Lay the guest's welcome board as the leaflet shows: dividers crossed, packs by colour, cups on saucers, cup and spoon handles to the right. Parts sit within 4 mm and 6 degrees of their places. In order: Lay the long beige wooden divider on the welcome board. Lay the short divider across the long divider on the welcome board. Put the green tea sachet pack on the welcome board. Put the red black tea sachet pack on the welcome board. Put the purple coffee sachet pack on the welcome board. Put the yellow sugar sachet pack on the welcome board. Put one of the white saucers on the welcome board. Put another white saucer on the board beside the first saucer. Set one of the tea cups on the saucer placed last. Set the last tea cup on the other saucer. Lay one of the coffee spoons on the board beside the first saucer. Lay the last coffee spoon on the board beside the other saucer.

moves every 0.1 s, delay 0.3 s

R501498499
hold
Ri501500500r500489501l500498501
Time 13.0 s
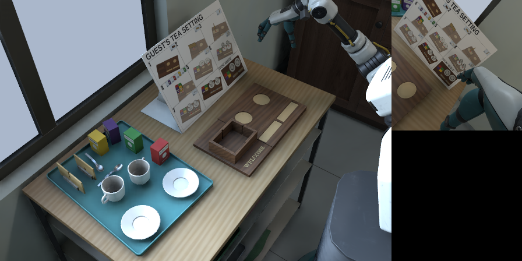C547 R562717559500600500406500534096t515488623i521606624m504606625r487607622l472604602e641722531

Ri502500500m501500500r500458494l502476507
R500498498m502500500r502436467l506446496
Rm502500500r503448447l507438468
Ri501500500r502475456l504461454
Rl502488462
hold
Rr500501495l501500494
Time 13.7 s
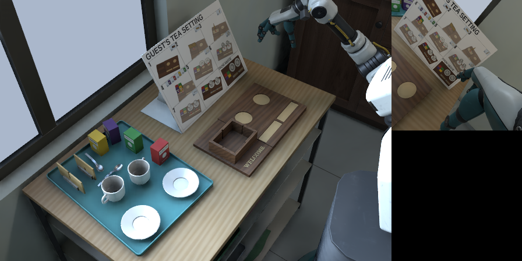C547 R562717559500600500406500534096t515488623i523606624m506606625r489543592l477551599e641722531

R501494499l500500498e500498500
R502485498501500501500e498492498
R503474498e492487497
R502468498e485485495
R501469498e481484494
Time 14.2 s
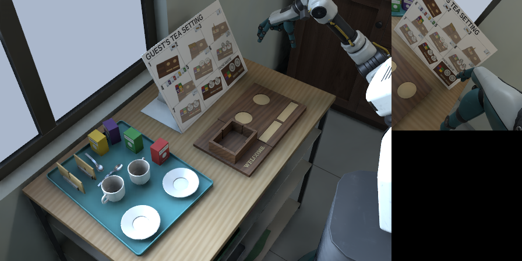C547 R562717559500600500406500534096t515488623i524605624m506606625r490540568l479539560e641722531

R499476498e485484493
R498484499e492485493
R498493500499500499500e497490494
hold
R500501499
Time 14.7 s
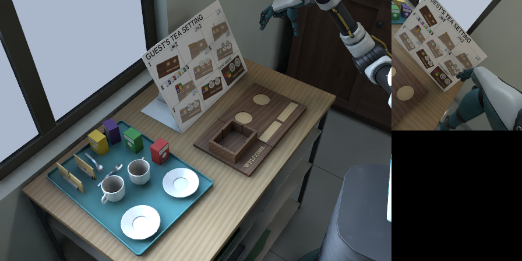C547 R562703559499600500406499534096t515488623i524605624m506606625r490540567l478539560e634713528

hold
hold
hold
B501501502
B506507512
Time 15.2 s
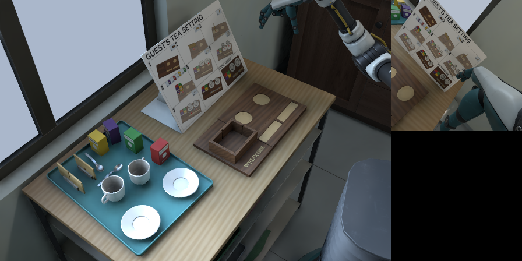C547 R562703560500600499406500534096t515488623i524605624m506606625r490540567l478539560e634712527

B512515527
B519524544
B525532557
B530538566
B531541571
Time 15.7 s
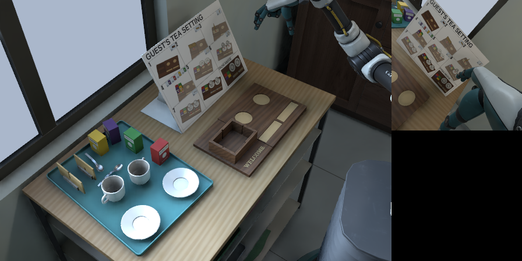C547 R554703555499600499405500531096t515488623i524605624m506606625r490540567l478539560e626712525

B531541573
B530540570
B527535562
B522528551
B517520538
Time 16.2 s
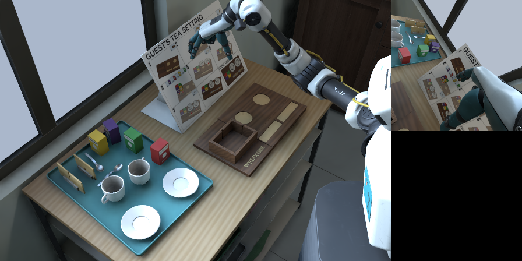C547 R499703515500600499400500508096t515488623i524605624m506606625r490540567l478539560e578712504

B509511521
B505505510
B509504514
B518508528
B527514543
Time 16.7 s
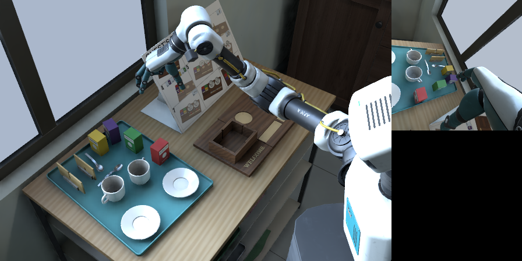C547 R468703481500600500400500491096t515488623i524605624m506606625r490540567l478539560e548711483

B534518555
B540521564
B543523570
B543524571
B541523569
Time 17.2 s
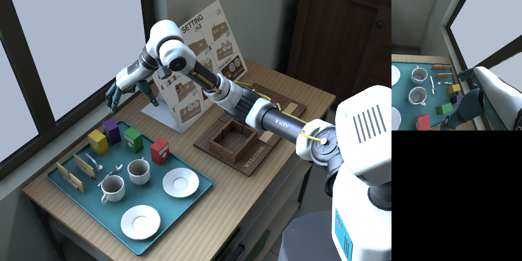C547 R443703452500600499403500477096t515488623i524605624m506606625r490540567l478539560e516712461

B538520562
B531516551
B523512538
B514507523
hold
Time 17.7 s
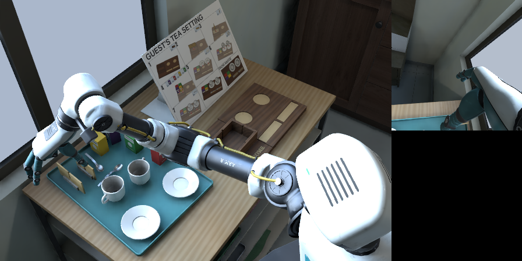C547 R411703400501600500410500456096t515488623i524605624m506606625r490540567l478539560e484712430

hold
hold
hold
hold
hold
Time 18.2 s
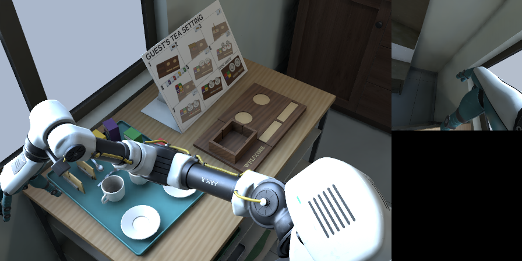C547 R403703382500600500414500450096t515488623i524605624m506606625r490540567l478539560e474711418

hold
hold
R502500511500490500500t500509501i500488501m500491500
R501504524500479500500t500512501i500485501m500488500
R501515542500469500500t500513501i500487500m500488500
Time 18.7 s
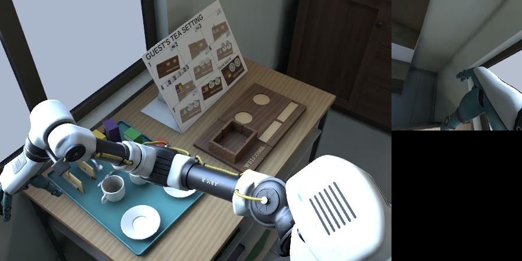C547 R403703382500600500414500450096t515488623i524605624m506606625r490540567l478539560e474712417

R502525552499466501500t500512500i500489500m500488500
R502532558499469501500t500513500i500488500m500488500
R502532559500475501500t500513500i500487500m500488500
R501533558500483501500t500512500i500488500m500488500
R502533558500490500500t500511500i500488500m500488500
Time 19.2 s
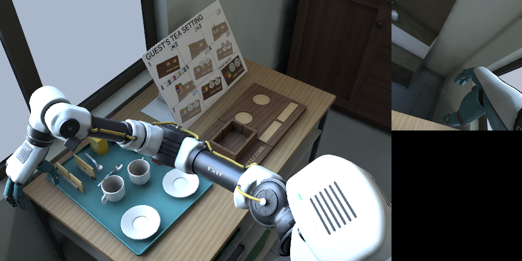C547 R402709395501600500436501423073t515502624i524589625m506592625r490540567l478539560e481703429

R503533558501499500500t500509500i500488500m500488500
R503534558501507500500t500509500i500489500m500488500
R503534556501515500500t500510500i500494500m500489500
R503534551501519500500t500509500i500497500m500495500
R503529537501517501500t500504500i500499500m500496500
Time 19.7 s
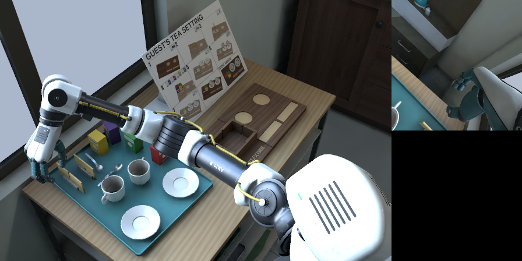C547 R401725423500600499457499410036t515520624i524569626m506573625r490540567l478539560e483701431

R503522522501512501500i500499500
R503511509t500505499i500496499m500496499r500500498l501500499
Rt500502500i500499500m500499500r500500499l501500500
Rm500501500
Ri500502500
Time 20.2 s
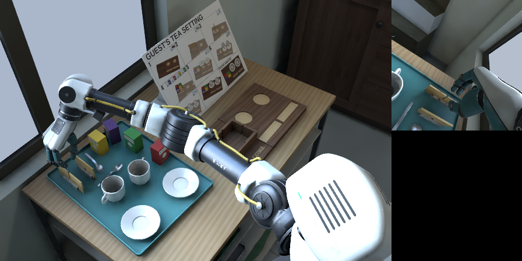C547 R400742445500600499436500423018t515529625i524562626m506562626r490540567l478539560e487699435

R503498498m500501500
hold
hold
R500511491
R498523485501499500500
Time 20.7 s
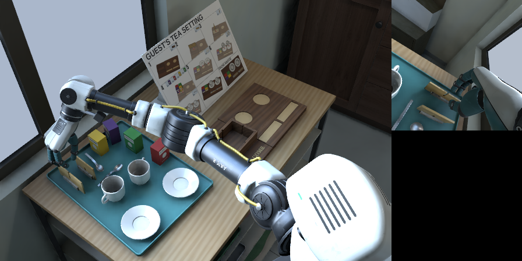C547 R400742446500600500435500424016t515531625i524562625m506563625r490540566l479539560e487700435

R498531486
R501528493
R503517498
hold
R503499499
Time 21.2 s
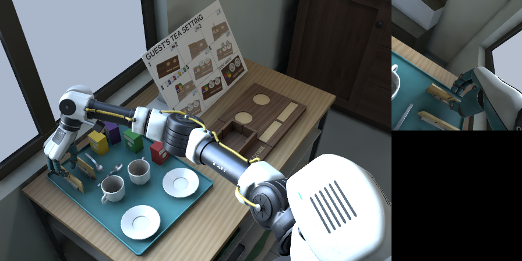C547 R399750442500600500436500423016t515531625i524562625m506563625r490540566l479539560e487703434

R503498499
hold
hold
Rt500506500i500496500m500495500
hold
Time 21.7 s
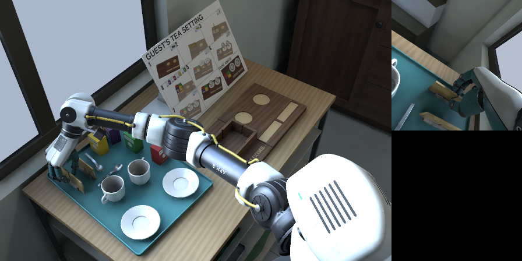C547 R399755442500600500436500423016t515531625i524562625m506563625r490540566l479539560e487705434

Ri500496500m500495500
Rt500505500i500496500m500495500
Rt500505500i500496500m500495500
Rt500505500i500496500m500495500
Rt500500499i500495500m500500499
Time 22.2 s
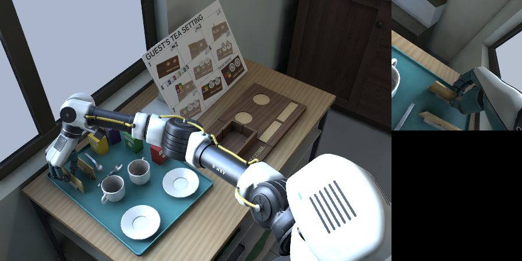C547 R398755442500600500436500423006t515537625i524558625m506557625r490540566l479539560e486705434

Rt500500499i500497500m500500499
Rt500508497i499499499m500496498
Rt501514496i499498498m500494498r500500497l500500498
Rt502517495i498496498m500493497
Ri499494498m499492497r500500497l501500497
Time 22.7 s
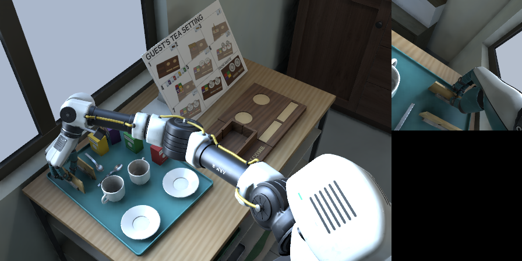C547 R398755442500600501436500423002t515537625i524554626m506555625r490540566l479539560e487705434

R503492498t501514495m499492496r500500497l501500497
R503481498
R499470492r500500497l500500498
R492464480r500500497l500500498
R486464462
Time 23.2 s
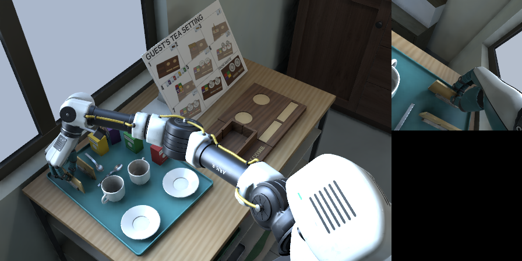C547 R398753442500600501436501423000t515541624i524555625m506554626r490540561l479539556e487704434

R483468447500501500500r500501497l500501498
R486471437
R493473432
R503474433r500501499l500501499
R514476434
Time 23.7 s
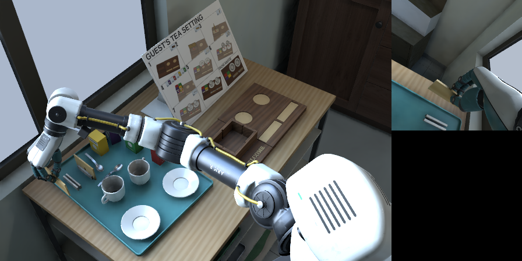C547 R392737423500600501436501424000t515541624i524555625m506554626r490541558l478540553e482707429

R518484445
R518495459499501500500t501513495m499492496r499501499l500501499
R512502476
R507502489
hold
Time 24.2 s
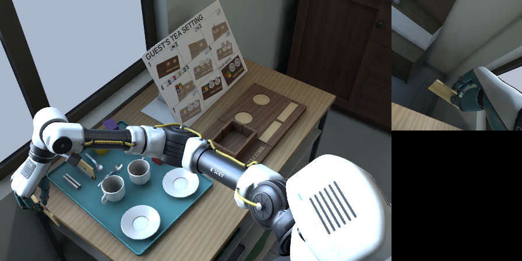C547 R397729397500600501435501424000t515541624i524555625m506554626r490542557l478541552e484708430

hold
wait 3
R503497500
hold
hold
hold
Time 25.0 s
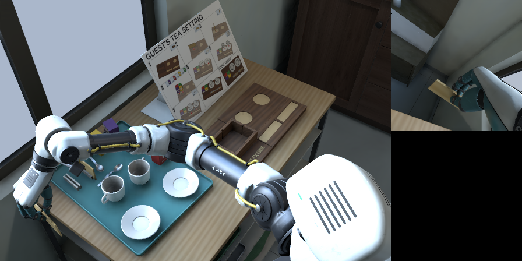C547 R399730393500600500435500424000t515541624i524555625m506554625r489542556l478542551e486706433

hold
B500501496
B499502487
B497505475
R503497500 B496507462
B496509451
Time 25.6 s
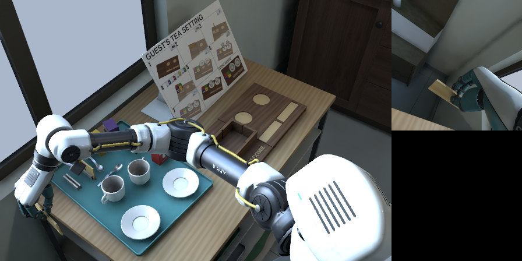C547 R400730395500600500434500425000t515541624i524555625m506554625r489542556l478542551e488706435

B495511441
B494513433
B494514427
B494515423
B493515420
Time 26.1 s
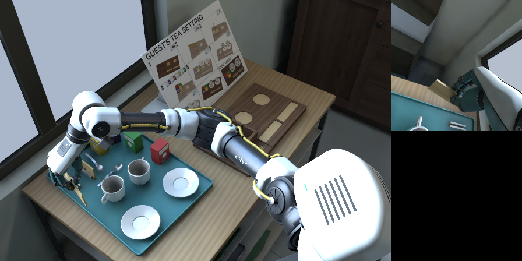C547 R415730420500600500423500437000t515541624i524555625m506554625r489542556l478542551e505706444

B493515420
B493515421
Rt501512496i498493497m500491495r500501500 B494514425
B494513432
B495512440
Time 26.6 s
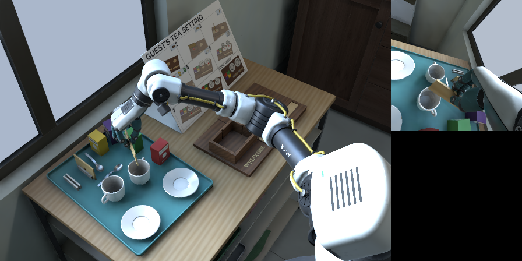C547 R450730457500600500408500461000t515541624i524555625m506554625r489542556l478542551e542706454

B495510448
B496507459
B497505471
B499503484
B500501493
